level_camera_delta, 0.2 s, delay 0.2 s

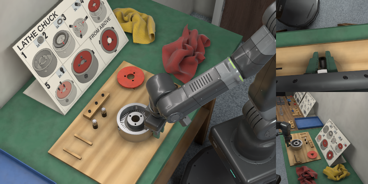R 59 1092 656, 0 100 0, -53 0 -85, 17. Camera 1147, -1 80 60, 100 1 0

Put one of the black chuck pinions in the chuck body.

R492500506500500500483
